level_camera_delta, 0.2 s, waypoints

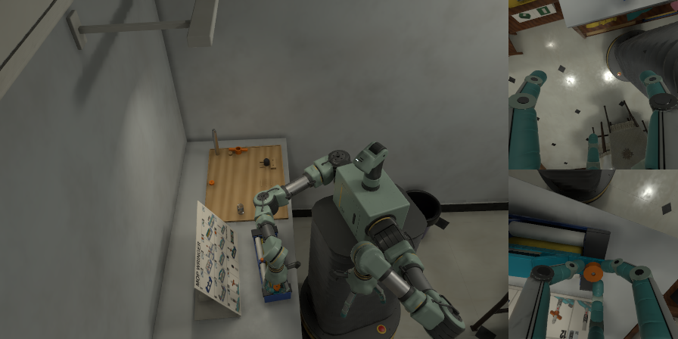R 5 1536 850, 0 100 0, -21 0 -98, 30, tips 0 -24 146, 19 11 146, -15 18 145. L 273 1295 673, 0 100 0, -30 0 95, 142, tips 0 82 147, 71 -41 147, -71 -41 147. Base. Camera 1624, -4 71 71, 100 6 0

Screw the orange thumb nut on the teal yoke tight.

R500470500500500500514t500494500i508505501m491499501 L500500500500500500500 B500500500
